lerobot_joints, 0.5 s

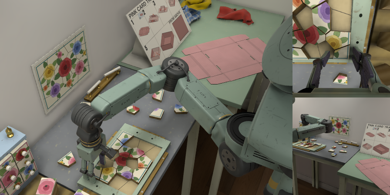R joints 34 99 -82 110 -79 95 -103, 653 171 37, 0 0 -100, 0 100 0, 65. Torso joints 569. Base. Camera 176 680 976, 36 -65 -67, -88 -48 -1
{"j1.pos": 34.1, "j2.pos": 98.5, "j3.pos": -81.5, "j4.pos": 110.4, "j5.pos": -79.2, "j6.pos": 95.0, "j7.pos": -102.6, "grip.pos": 54, "t1.pos": 568.6, "forward.pos": 0.0, "left.pos": 0.0, "turn_left.pos": 0.0}

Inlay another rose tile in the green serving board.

{"j1.pos": 34.1, "j2.pos": 99.3, "j3.pos": -80.5, "j4.pos": 109.7, "j5.pos": -78.2, "j6.pos": 95.8, "j7.pos": -103.0, "grip.pos": 56, "t1.pos": 568.6, "forward.pos": -0.1, "left.pos": 0.0, "turn_left.pos": 0.0}
